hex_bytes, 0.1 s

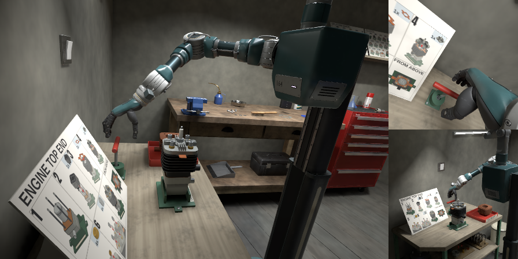R -231 292 755, -2 100 -3, -98 -2 -17, 78, tips 15 1 125, 21 94 126, 4 94 126, -12 93 122, -27 94 107. Base. Camera 1265, 4 30 95, 99 -12 0

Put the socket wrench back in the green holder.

82274A7408008008002AC800800800800800800800800800800800800800800800800800800
